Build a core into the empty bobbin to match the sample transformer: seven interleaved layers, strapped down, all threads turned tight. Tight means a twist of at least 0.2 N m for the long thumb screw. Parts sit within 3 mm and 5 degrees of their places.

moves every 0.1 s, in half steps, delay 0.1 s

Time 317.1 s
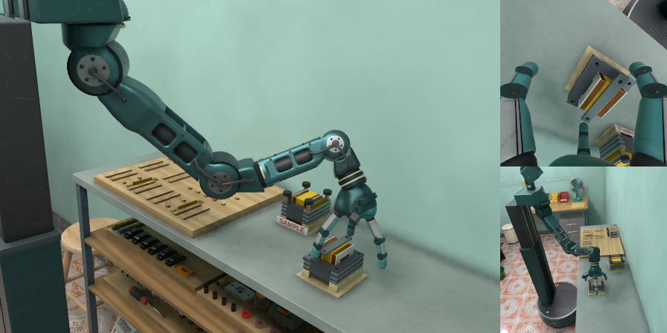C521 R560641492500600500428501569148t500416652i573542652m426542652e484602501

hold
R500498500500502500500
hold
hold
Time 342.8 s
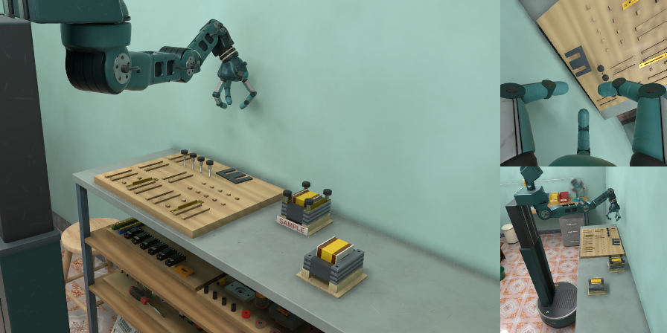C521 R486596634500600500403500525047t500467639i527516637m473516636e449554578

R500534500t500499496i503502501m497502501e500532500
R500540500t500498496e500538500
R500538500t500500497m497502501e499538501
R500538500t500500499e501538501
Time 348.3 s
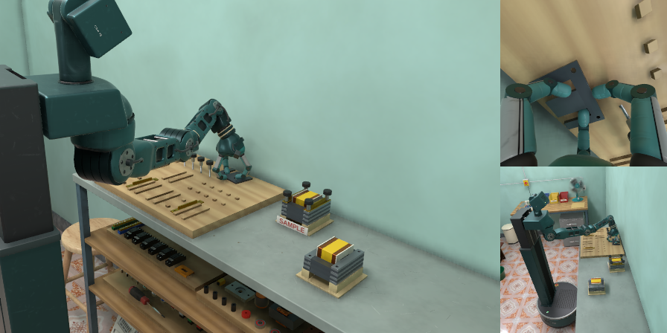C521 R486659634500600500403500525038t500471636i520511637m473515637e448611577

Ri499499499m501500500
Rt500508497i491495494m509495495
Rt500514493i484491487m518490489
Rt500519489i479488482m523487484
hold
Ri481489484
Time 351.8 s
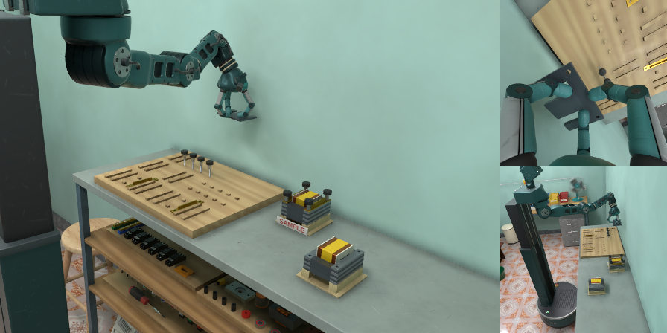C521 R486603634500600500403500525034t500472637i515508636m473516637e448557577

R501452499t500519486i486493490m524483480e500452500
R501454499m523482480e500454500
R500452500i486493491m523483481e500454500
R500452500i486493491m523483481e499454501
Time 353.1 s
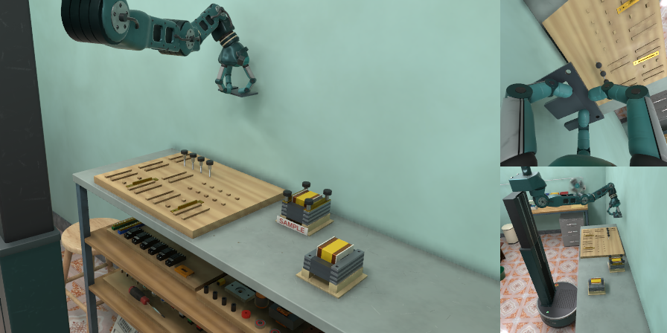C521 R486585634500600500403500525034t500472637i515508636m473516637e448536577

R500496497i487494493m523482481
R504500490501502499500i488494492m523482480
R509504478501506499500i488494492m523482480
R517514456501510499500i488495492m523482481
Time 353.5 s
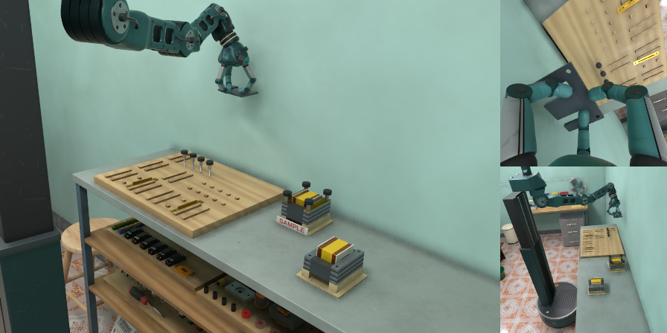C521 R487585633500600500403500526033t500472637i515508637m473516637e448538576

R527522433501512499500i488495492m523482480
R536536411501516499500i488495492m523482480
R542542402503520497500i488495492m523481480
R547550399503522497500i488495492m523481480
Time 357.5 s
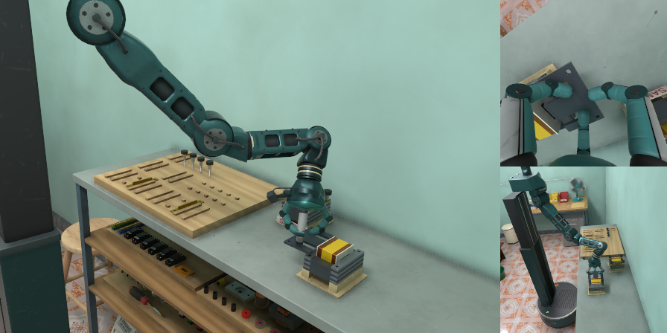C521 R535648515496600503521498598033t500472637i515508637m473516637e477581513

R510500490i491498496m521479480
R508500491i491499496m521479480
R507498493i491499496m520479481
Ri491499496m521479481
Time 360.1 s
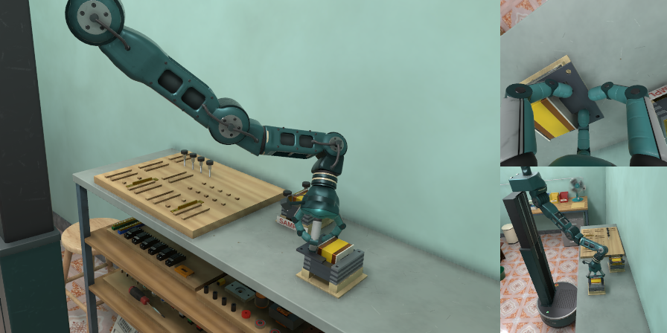C521 R542649509495600504521497598033t500472637i514508637m473516637e486573511

Ri491500496m520478481
Ri491500496m520478481
Ri491500496m520478481
Rt500510494i495500498m512490492
Rt500499500i499500500m501500500
Rt500499501i501500500m499500500
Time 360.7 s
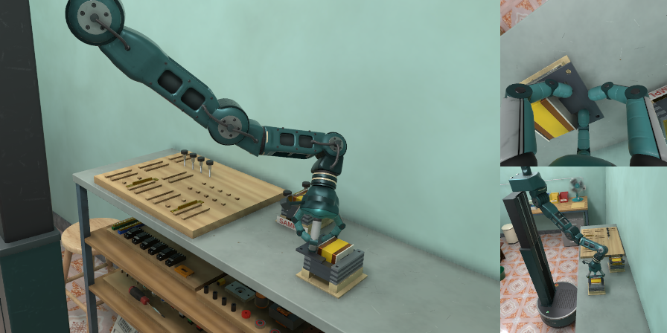C521 R542649509495600504521497598033t500472637i514508637m473516637e486573511

hold
hold
Rt500501499
Rt500503497
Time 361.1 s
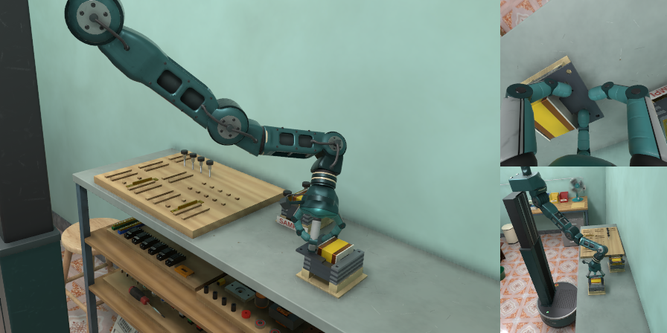C521 R541648509495600504521497598035t500472637i515509637m472516637e486573511

Rt500504497m501499500
Rt500504498
Rt500504498
hold
R500496500t500504498
R499492501m502499499
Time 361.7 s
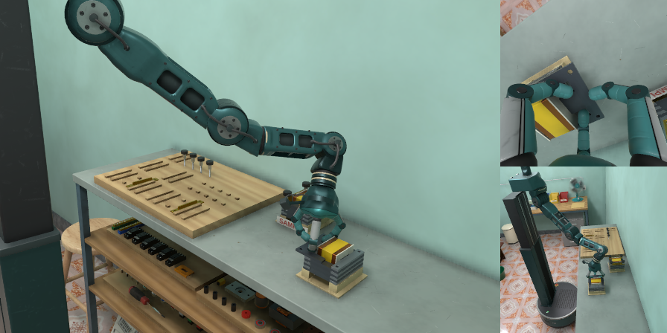C521 R541648509495600504521497598034t500474636i515509637m472516638e486573511

R495488506499502499500
R489488512497502497500
R481492520496502496500t500497502i504502500m502499500
R473498526494504495500t500496502i509505500
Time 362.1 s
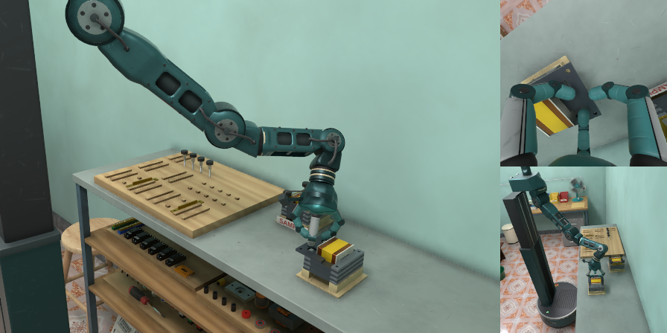C521 R540646510496600503522498598031t500477634i515509637m473516637e483576511

R470506529494504495500t500495502i509505500
R475512526
R485516516
R496516504t500499500
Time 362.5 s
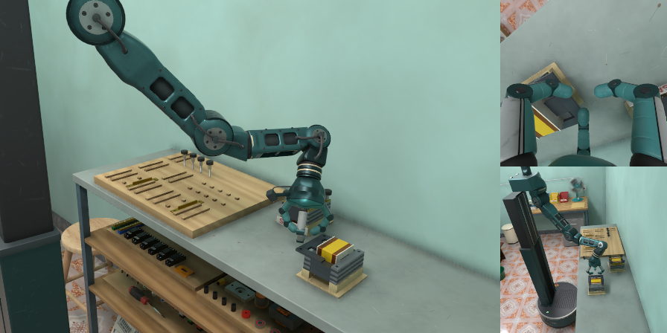C521 R535647516500600499524501597039t500472636i524514637m475515637e477581514

R507512493t500499500
R516506485
R522502479
R523502478
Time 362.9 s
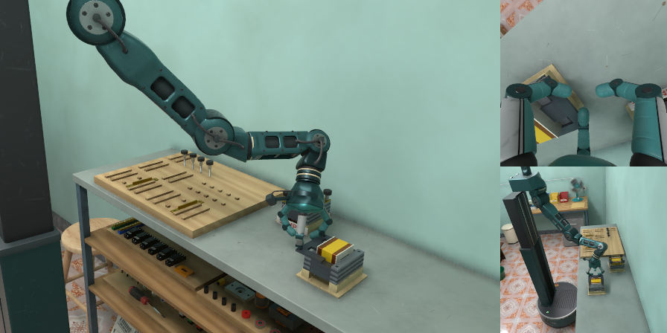C521 R536650515499600500524500597040t500472636i525514637m475514637e478580514

R521502481
R514502485t500499501
R508502491
R505502494
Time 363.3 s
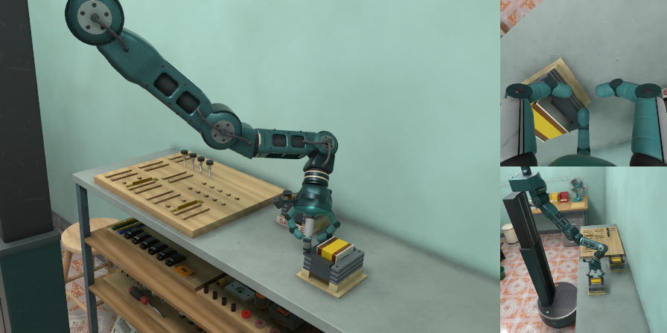C521 R540649511500600500524501597040t500472636i525514637m475514637e482577513

Rt500499501
Rm499500500
hold
hold
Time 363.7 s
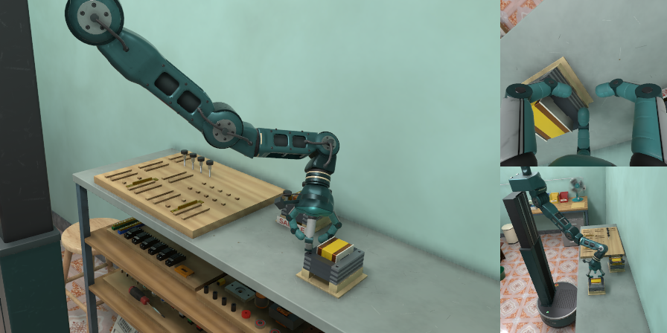C521 R540649511499600499524501597040t500471636i525514637m475514636e483576513

hold
hold
Rt500498501m499501500
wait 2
R499500501
R496498504m499501501
R493492507t500499501
R490484510t500501500m500500501
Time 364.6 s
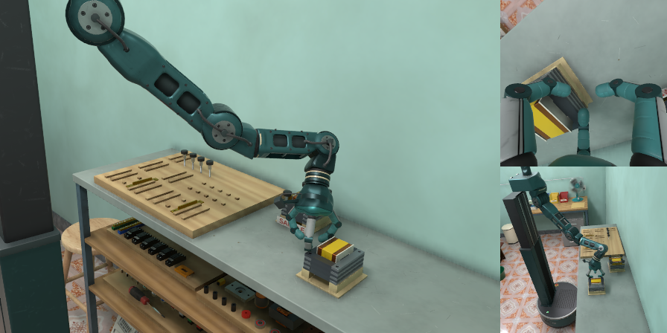C521 R540649511499600500524501597042t500470637i525514637m474515636e482577513

R490482507m501500500
R493484504t500501499
hold
hold
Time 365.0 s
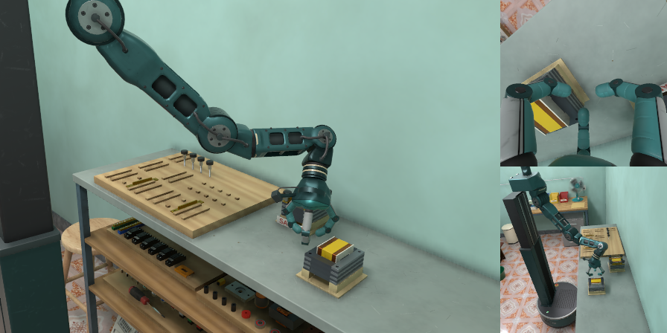C521 R538646513500600500524500597041t500471637i525514637m474515637e480579513

hold
R501498501
Ri501500500
Rt500494506i506504505m495503506
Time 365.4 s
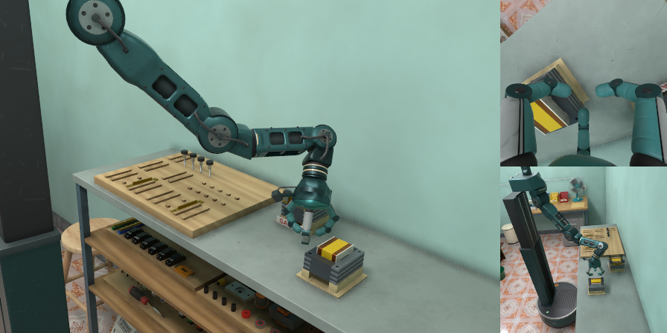C521 R538646513499600500524500597041t500471636i525514637m475515637e480579513

Rt500480514i521512515m480511515
Rt500461517i532519516m468518516
Rt500454510i537521510m463521510
Rt500467502
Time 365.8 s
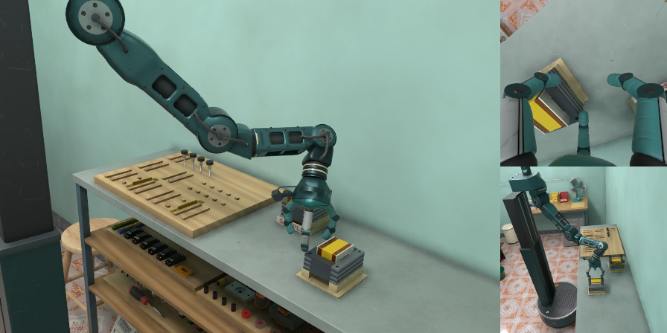C521 R538646513499600500524500597096t500444653i550529653m451528653e480579513

Rt500477497i517510498m479512498
Rt500488497m482511495
Rt500496499i505503499m482511494
Rm494504498
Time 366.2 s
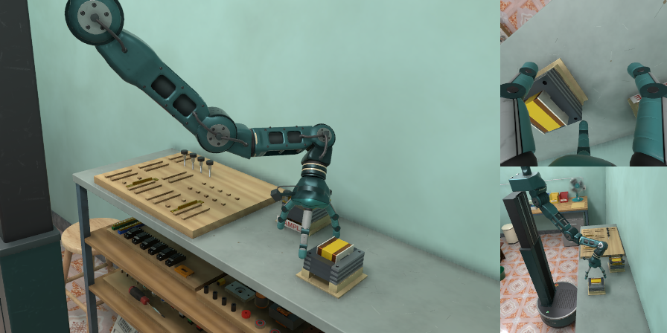C521 R538645513499600500523500597148t500415652i572541653m427542653e480579513

Rm501499500
Rt500507501i497498500m507496502
R497490503t500514500i492496500m511494501
R497482503500496500500i490494500m511493501
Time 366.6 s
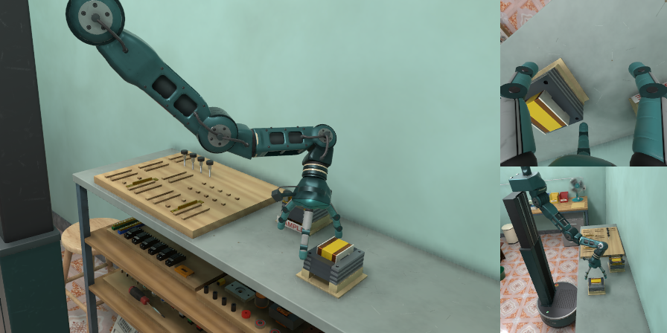C521 R538645513499600500524500597148t500419653i571541653m428542652e480579513

R489476515500486500500t500508500i491495500m510494500
R477474531500472500500t500505500i491495500m510494500
R458476554500452500500t500504500i491495500m509495500
R439482572500436500500t500505500i491495500m510494500
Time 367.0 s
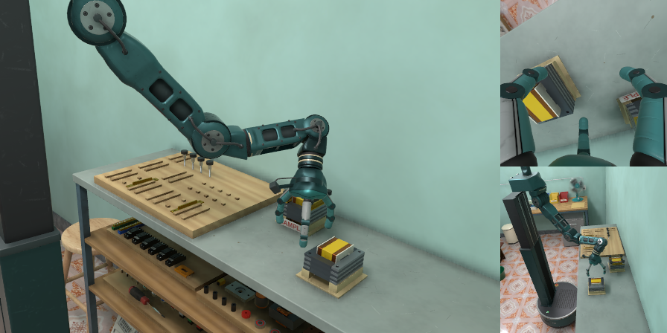C521 R535640517500600500509500600120t500431653i559534653m441534653e475583514

R422492581500428500500t500506500i492495500m504498500
R414500584499424501500t500507500i497498500m504498500
R407504580499424501500t500508500i497498500m503498500
R401506577501426501500t500503501i491495500m510494500
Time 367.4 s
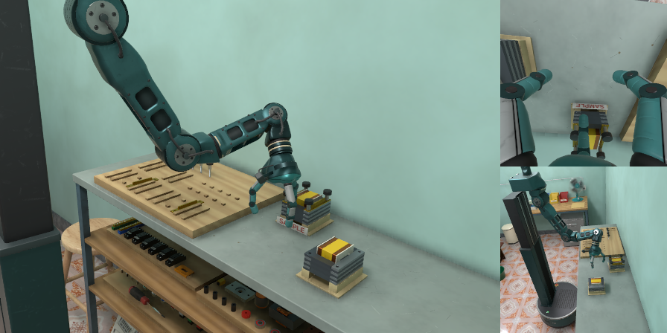C521 R518638535500600499457501590104t500438653i551530653m448530653e458593518

R395508574503428500500t500498500i499499500m501499500
R394508573503430500500t500502500m499500500
R395506572501432501500
R398506574501432501500
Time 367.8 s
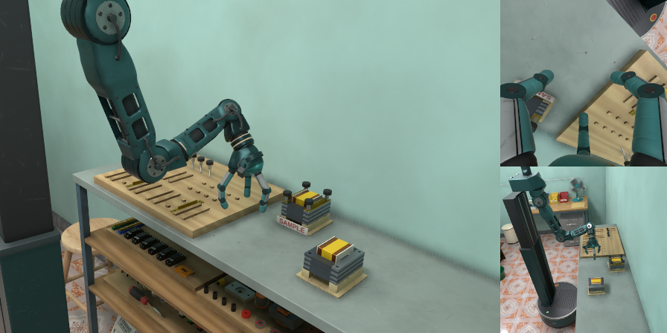C521 R496640551501600499417501555098t500441653i549528653m451528653e439600515

R400506579501432501500
R401504580501432501500
R400502581501432501500
R400502581501430501500
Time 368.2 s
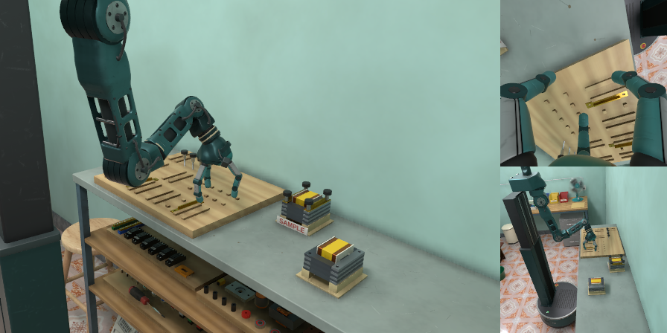C521 R475640567501600499400501508098t500443653i550529653m450529653e429602512

R400504581500430503500
R400504581500430503500
R398504580503430503500
R400504579503428503500
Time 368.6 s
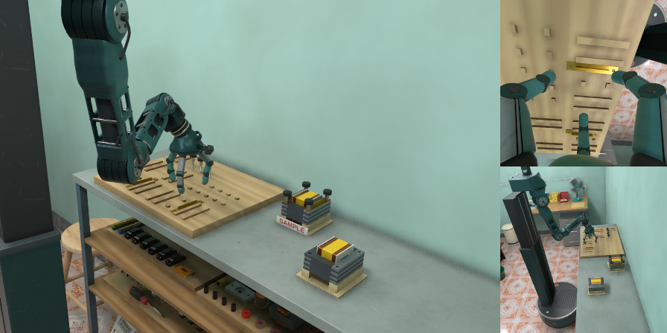C521 R453641584501600499410501457098t500443653i550529653m450529653e425602514

R398504580501428501500
R400504581501430501500
R407502577500434503500
R419502569500442503500
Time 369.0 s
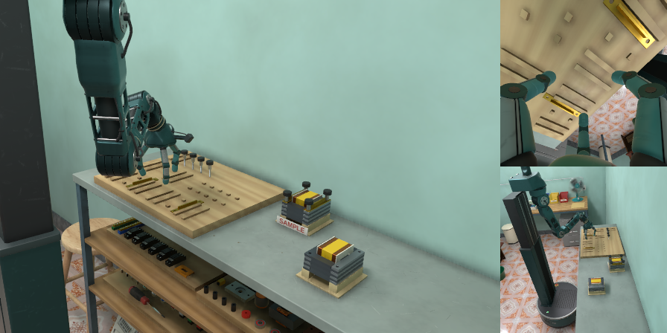C521 R431642600502600500444501417098t500443653i550529653m450529653e421601521

R441500552502456504500
R463500534503472503500
R484500518501488501500
hold
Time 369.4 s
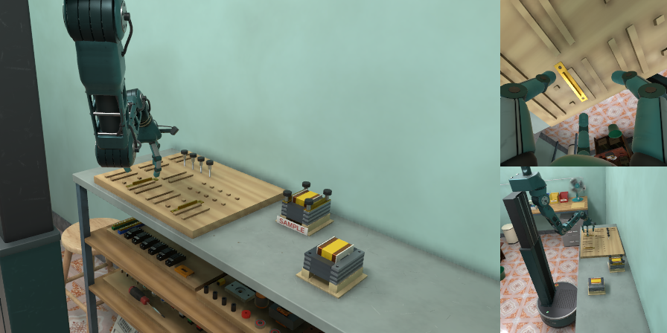C521 R420642610501600500470500405098t500443653i550529653m450529653e419598528

hold
hold
hold
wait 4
R501500499
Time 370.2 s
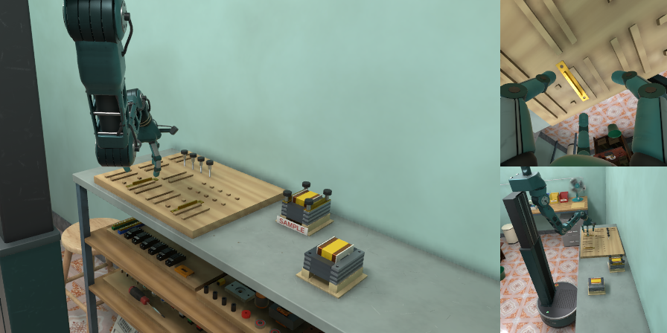C521 R420642610500600500470500405098t500443653i550529653m450529653e419598529

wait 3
R500506500
R500514500
R500526500500498500500
R500536500
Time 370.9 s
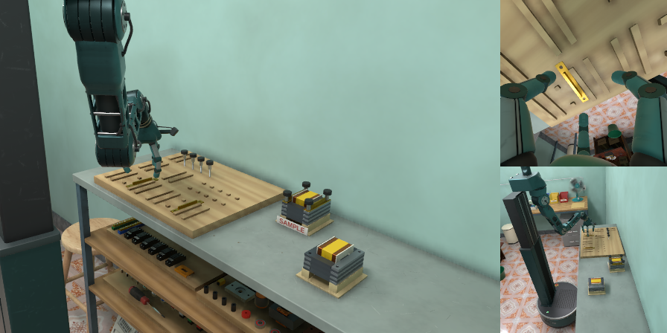C521 R420644610500600500470500405098t500443653i550529653m450529653e419598528

R501540499
R501538499
R500530500
R500520500
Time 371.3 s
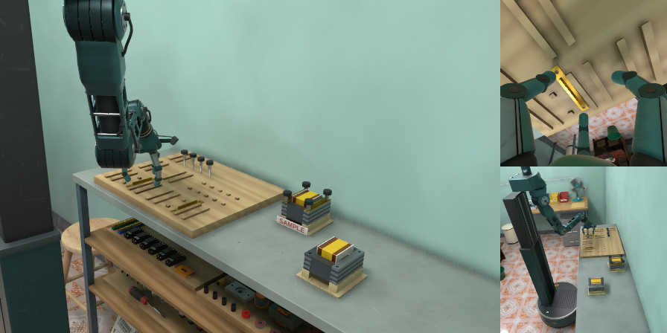C521 R420651610500600500471500404098t500443653i550529653m450529653e419599527

R500512500
hold
R500502500
hold
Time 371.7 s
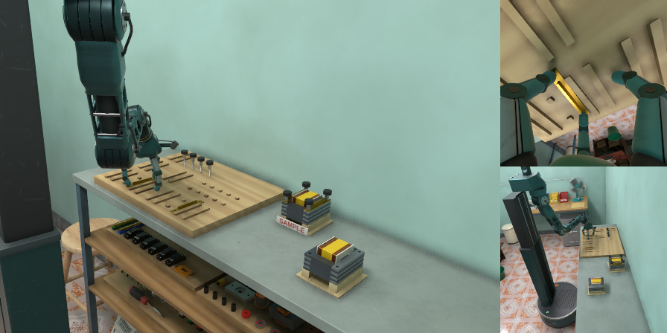C521 R420654610500600500470500404098t500443653i550529653m450529653e419599527

R500502500500500500500
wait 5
Rt500504500i496498500m505497500
Rt500510500i491495500m509495500
Rt500511500i490494500m510494500
Rt500503500i496497500m505497500
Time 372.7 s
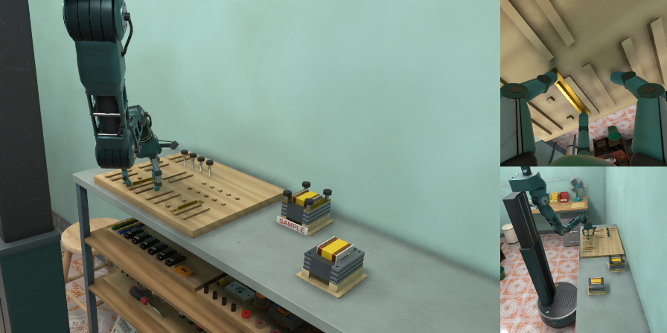C521 R420654610500600500470500404091t500447653i547527653m453527652e419599527

Rt500501499i498499499m504498499
Rt500504499i496498499m506496499
hold
Rm505497500
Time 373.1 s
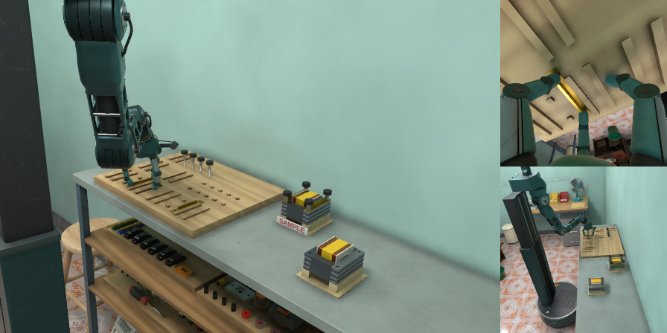C521 R420655610500600500470500404079t500451652i540523652m457525652e419599527

Rt500505500
hold
Rt500504500
R501498499
R501496499
R500490500
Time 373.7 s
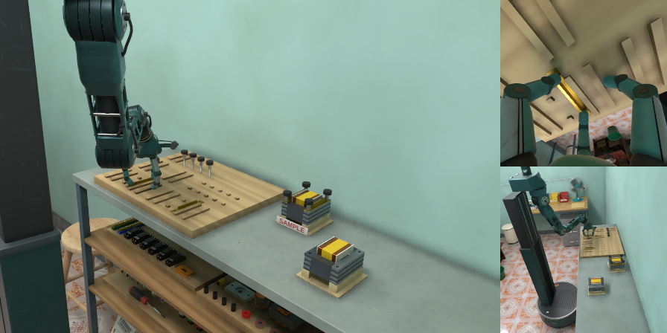C521 R420654610500600500471500404078t500451653i538522652m457525652e419599527

R500486500
R500484500
R500488500
R500492500
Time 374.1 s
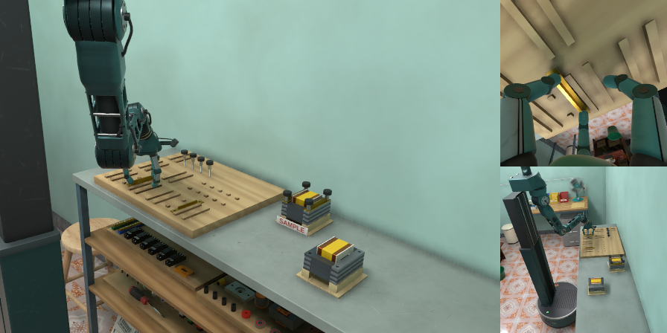C521 R420652610500600500471500404078t500451653i538522652m457525652e419599527

hold
hold
hold
hold
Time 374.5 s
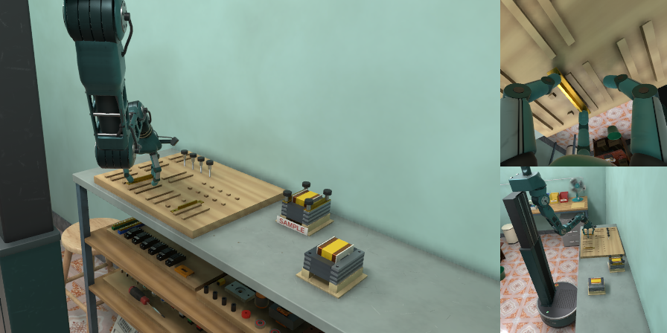C521 R420651610500600500470500404078t500451653i538522652m457525652e419599527

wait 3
R500492500
R503486500500502500500
R512480490500508500500
R526476478500518500500m505496500
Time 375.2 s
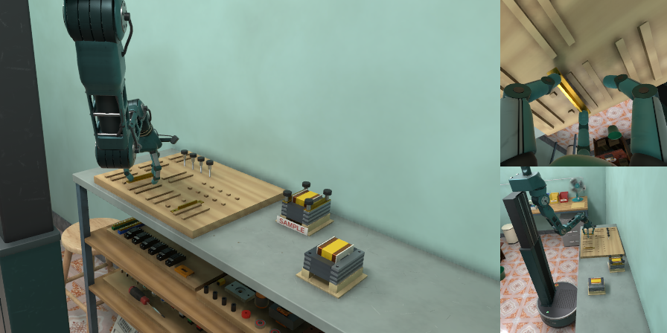C521 R421649610500600500469500405078t500451653i538522652m457525652e419599527

R548476460500532500500m505496500
R569480444500546500500m505496499
R584486430500558500500m504496499
R591490426500564500500m504496499
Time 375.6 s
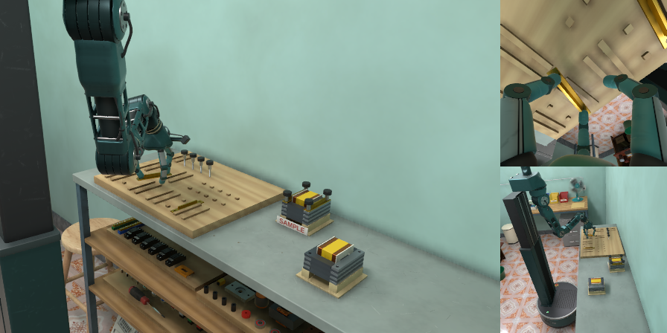C521 R432645600500600501445501417077t500451653i538522652m458524652e421601522

R595492424500566500500t500504499m504496500
R598494424497568500500m504496500
R596494423497570500500m504496500
R595494424499570499500m505495499
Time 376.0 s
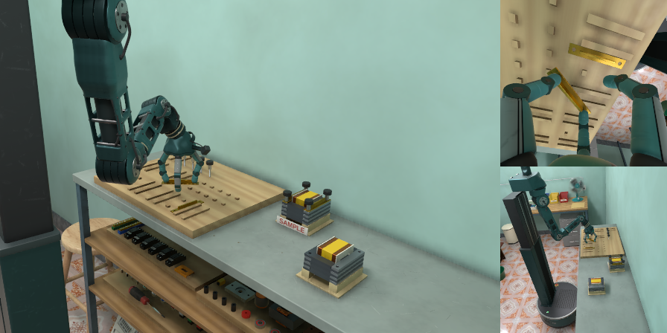C521 R452643584499600501412500453077t500451652i538522652m457525653e424603513

R595492424499570499500m505495499
R596492423499572499500m504495499
R596490423499572499500m504496500
R596490423499570499500m504496500
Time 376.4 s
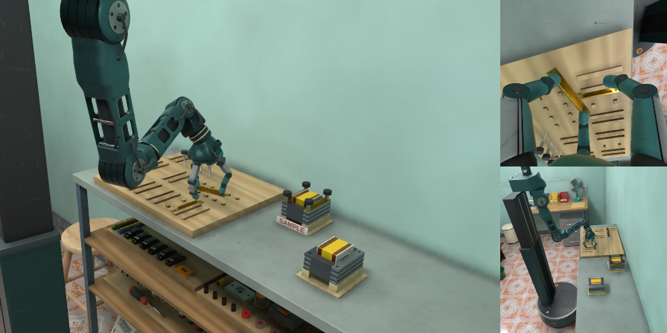C521 R472641568499600501400499504077t500451652i538522652m458524652e427603511

R596492423497570500500m504496500
R596494423496570499500m504495499
R598496427497570497500m504495499
R598498427499570499500m504495499
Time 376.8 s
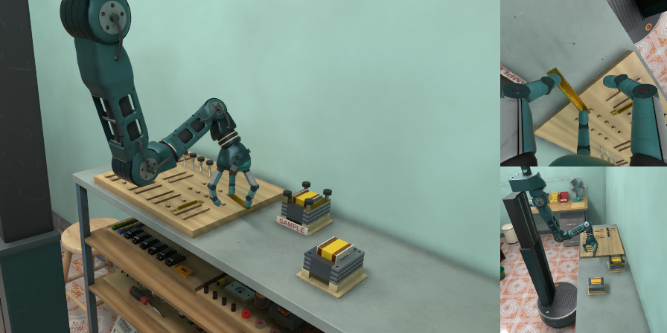C521 R493640551500600500415500553077t500451652i538522652m458524653e434602513

R599498426499570499500m504495499
R599498426499568499500m504495499
R598496424499566499500m504495500
R596492423499566499500m503495500
